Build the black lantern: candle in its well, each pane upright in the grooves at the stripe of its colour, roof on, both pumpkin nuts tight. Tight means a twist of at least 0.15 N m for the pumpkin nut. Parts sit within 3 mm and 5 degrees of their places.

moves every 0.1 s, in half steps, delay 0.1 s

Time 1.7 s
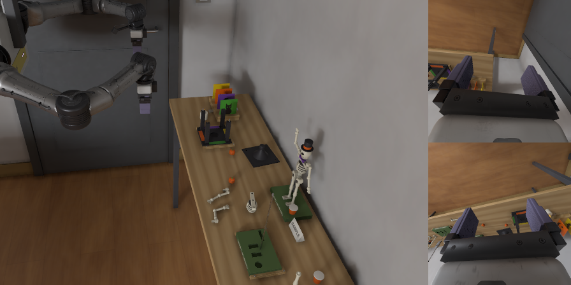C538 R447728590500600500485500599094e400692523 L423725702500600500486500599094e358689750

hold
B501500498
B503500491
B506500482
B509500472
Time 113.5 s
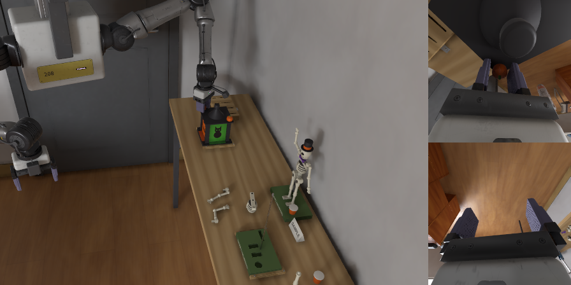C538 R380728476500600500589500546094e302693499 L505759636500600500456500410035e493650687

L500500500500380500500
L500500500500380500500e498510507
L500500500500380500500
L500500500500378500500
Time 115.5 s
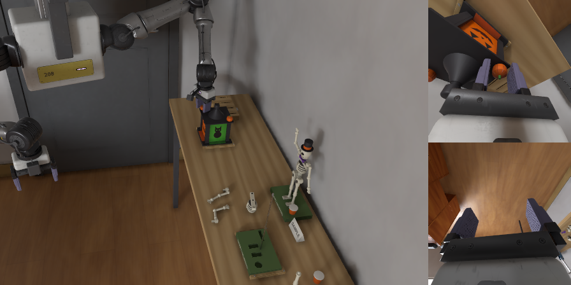C538 R380728476500600500589500546094e302693499 L505759636500600500425500566035e491655692

L500502500500470500500
hold
L500500500500508500500
L500500500500550500500
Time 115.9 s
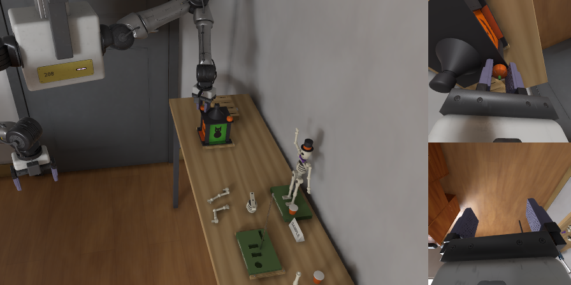C538 R380728476500600500589500546094e302693499 L505760636500600500412500547026e491656693

L500500500500594500500
L500500500500616500500
L500500500500620500500
L500500500500620500500
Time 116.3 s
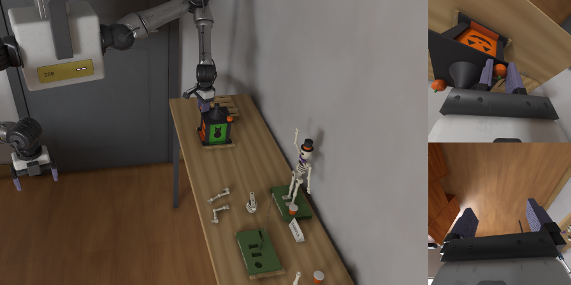C538 R380728476500600500589500546094e302693499 L505760636500600500461500592026e492655692

L500500500500620500500
L500500500500620500500
L500500500500620500500e500500500
L500500500500622500500
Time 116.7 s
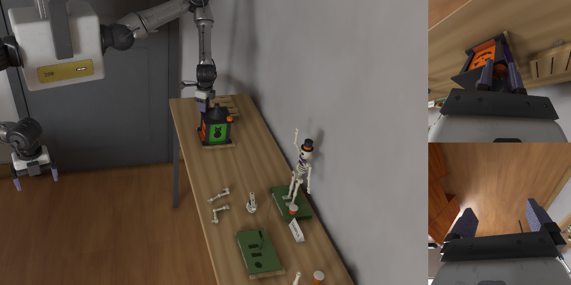C538 R380728476500600500589500546094e302693499 L505760636500600500547500589026e492654691

L500500500500622500500
L500500500500620500500
L500500500500620500500
L500500500500620500500
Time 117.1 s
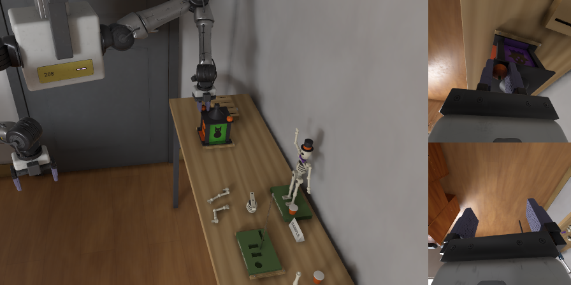C538 R380728476500600500589500546094e302693499 L505760636500600500598500520026e492653690

L500500500500622500500
L500500500500622500500
L500500500500620500500
L500500500500620500500
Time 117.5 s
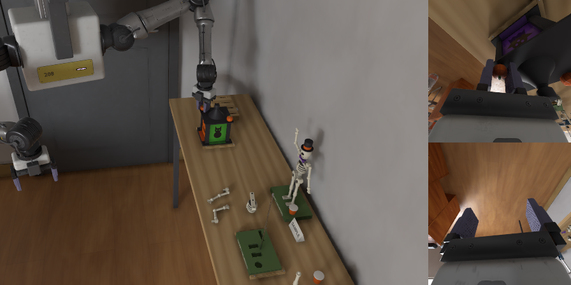C538 R380728476500600500589500546094e302693499 L505760636500600500577500436026e492652689

L500500500500622500500
L500500500500622500500
L500500500499620498500
L500500500499620498500
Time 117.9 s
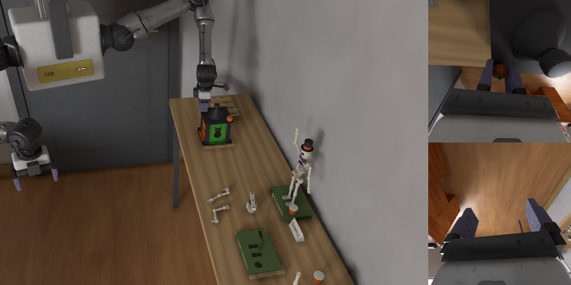C538 R380728476500600500589500546094e302693499 L505760636500600500498500400026e493652688

L500500500500620500500
L500500500500620500500
L500500500500614500510
L500500500500574500500
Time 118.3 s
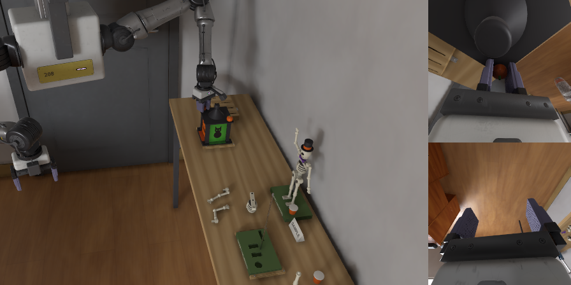C538 R380728476500600500589500546094e302693499 L505760636500600500422500438026e493650687

L500500500500530500500
hold
hold
hold
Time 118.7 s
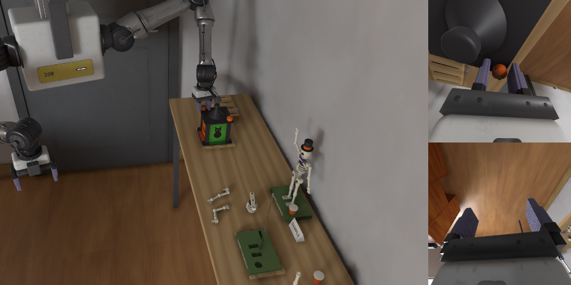C538 R380728476500600500589500546094e302693499 L505760636500600500409500458036e493650686

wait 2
L500500500500450500500
L500500500500402500500
L500500500500382500500
L500500500500380500500
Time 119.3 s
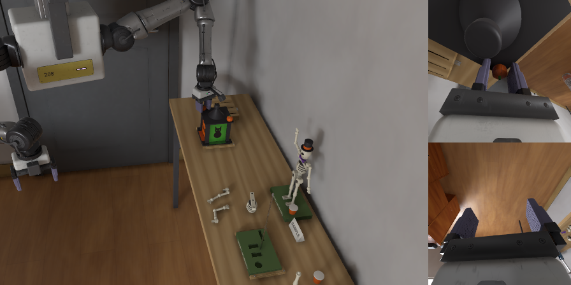C538 R380728476500600500589500546094e302693499 L505760636500600500430500429036e493650687

L500500500500378500500e499506509
L500500500500380500500
L500500500500380500500
L500500500500380500500
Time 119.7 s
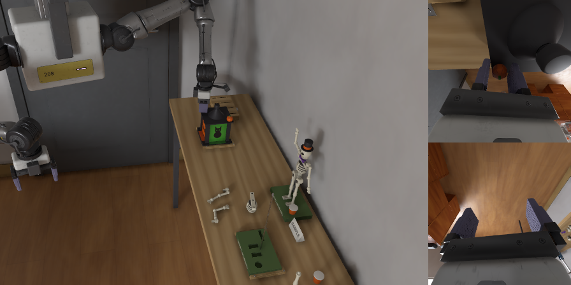C538 R380728476500600500589500546094e302693499 L505760636500600500511500401036e492652688

L500500500500380500500
L500500500500378500500
L500500500500378500500
L500500500500380500500
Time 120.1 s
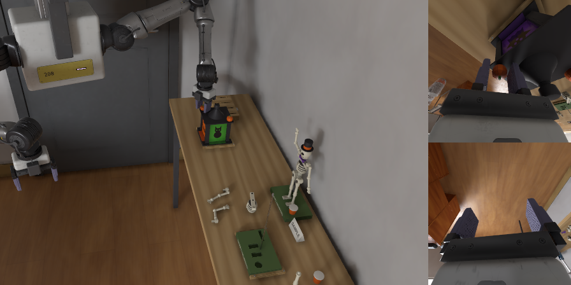C538 R380728476500600500589500546094e302693499 L505760636500600500584500446036e492652689

L500500500500380500500
L500500500500380500500
L500500500500380500500
L500500500498380501500e497508509
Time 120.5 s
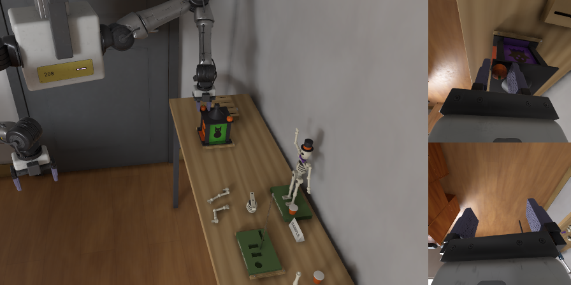C538 R380728476500600500589500546094e302693499 L505760636500600500595500531036e492653690

L500500500498378501500
L500500500500378500500
L500500500500380500500
L499500498500380500500
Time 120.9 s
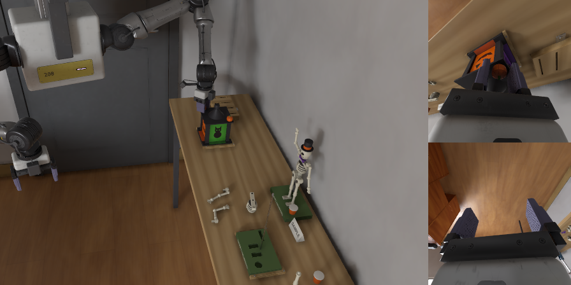C538 R380728476500600500589500546094e302693499 L505760636500600500535500594036e492654691

L498500501500380500500
L498500501500380500500
L500500500500380500500
L502500499498386501477
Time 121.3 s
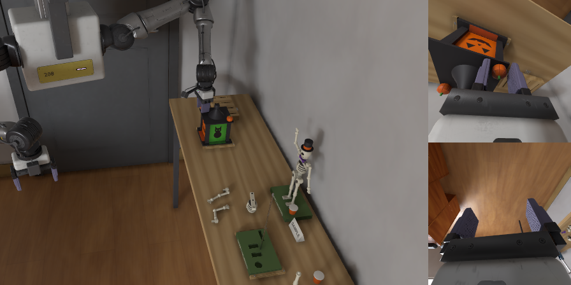C538 R380728476500600500589500546094e302693499 L505760636500600500450500587036e492655692

L500500500500426500500
L500500500500470500500
hold
L500500500500508500500
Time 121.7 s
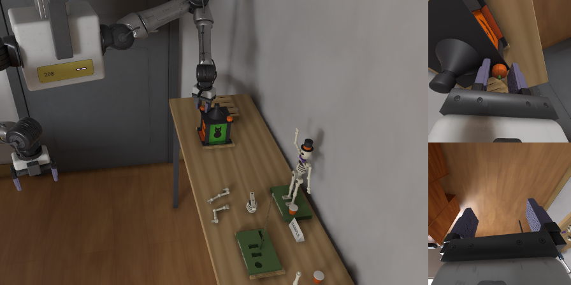C538 R380728476500600500589500546094e302693499 L505760636500600500412500547036e492656692

L500500500500550500500
L500500500500594500500
L500500500500616500500
L500500500500620500500
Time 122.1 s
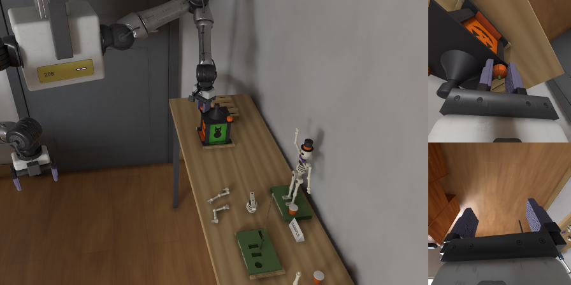C538 R380728476500600500589500546094e302693499 L505760636500600500433500575025e492655692

L500500500500620500500
L500500500500620500500e500500500
L500500500500620500500
L500500500500622500500
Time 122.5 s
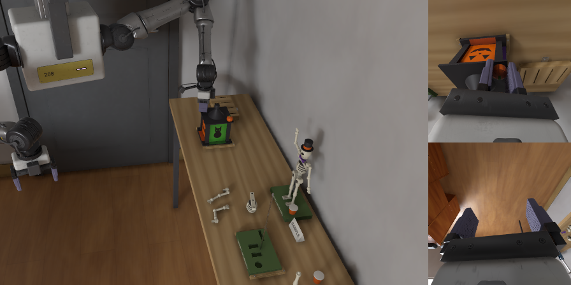C538 R380728476500600500589500546094e302693499 L505760636500600500515500599025e492654691

L500500500500622500500
L500500500500620500500
L500500500500620500500
L500500500500620500500
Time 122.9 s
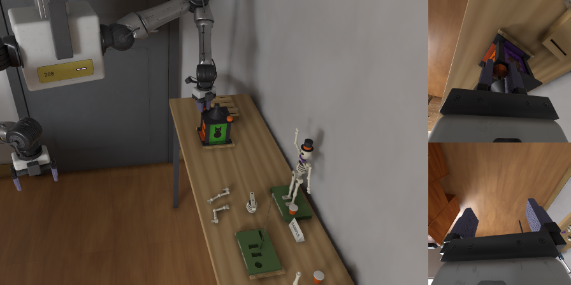C538 R380728476500600500589500546094e302693499 L505760636500600500587500550025e492654690

L500500500500622500500
L500500500500622500500
L500500500500620500500
L500500500499620498500
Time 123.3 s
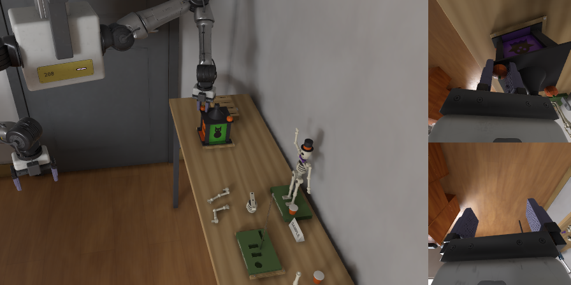C538 R380728476500600500589500546094e302693499 L505760636500600500593500464025e492653689

L500500500499622498500
L500500500500622500500
L500500500500620500500
L500500500500620500500
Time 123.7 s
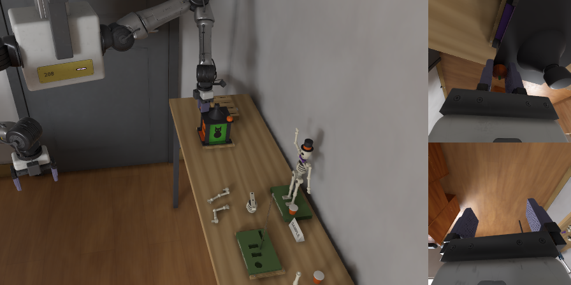C538 R380728476500600500589500546094e302693499 L505760636500600500531500405025e493652688

L500500500500620500500
L500500500500622500500
L500500500500622500500e500500500
L500500500500612500510
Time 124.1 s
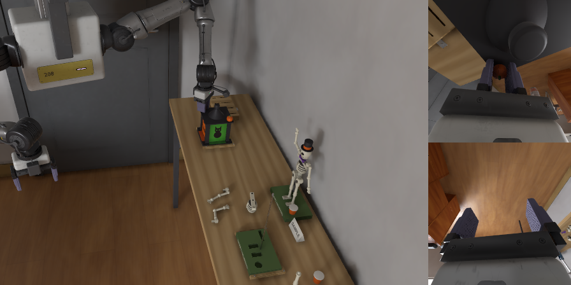C538 R380728476500600500589500546094e302693499 L505760636500600500446500416025e493651687

L500500500500572500500
L500500500500530500500
hold
hold
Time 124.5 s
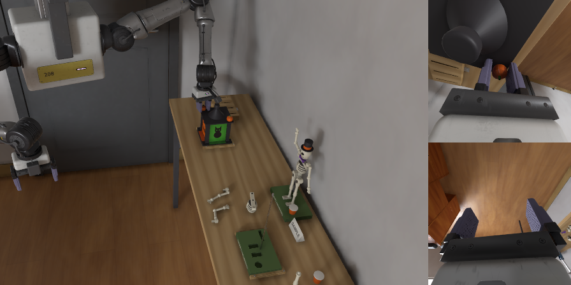C538 R380728476500600500589500546094e302693499 L505760636500600500410500457034e493651687

L500500500500500500500
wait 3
L500500500500454500500
L500500500500408500500
L500500500500390500500
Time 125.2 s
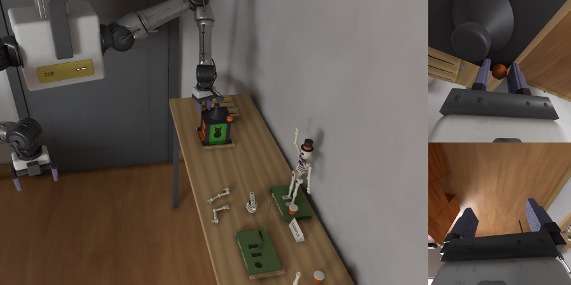C538 R380728476500600500589500546094e302693499 L505760636500600500421500439035e493651687

L500500500498388501500
L500500500498388501500
L500500500500388500500
L498500501501388502500
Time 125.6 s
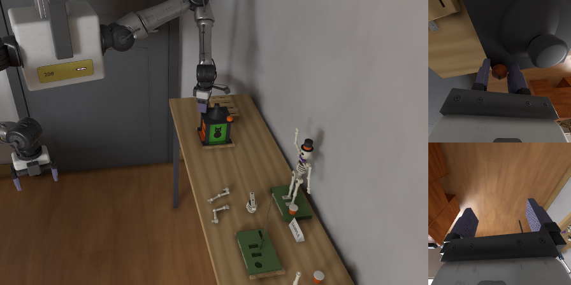C538 R380728476500600500589500546094e302693499 L505760636500600499491499400035e493651688

L498500501500388500500
L500500500500388500500
L500500500500388500500
L500500500500388500500
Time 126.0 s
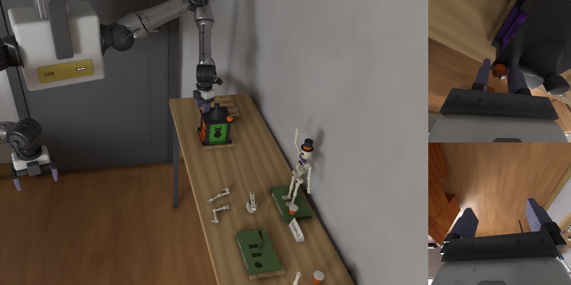C538 R380728476500600500589500546094e302693499 L505760636500600500567500426035e492652689

L500500500500388500500
L500500500500388500500
L500500500500388500500
L500500500500388500500
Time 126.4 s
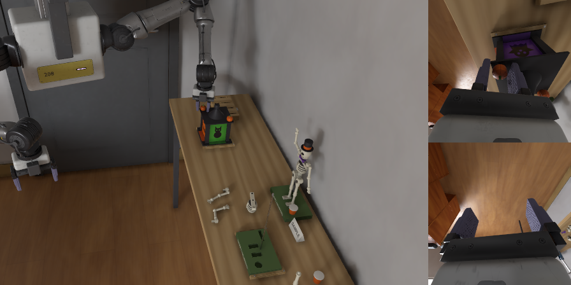C538 R380728476500600500589500546094e302693499 L505760636500600500600500500035e492653689

L500500500500388500500
L500500500500390500500
L500500500498388501500e497508509
L500500500498388501500
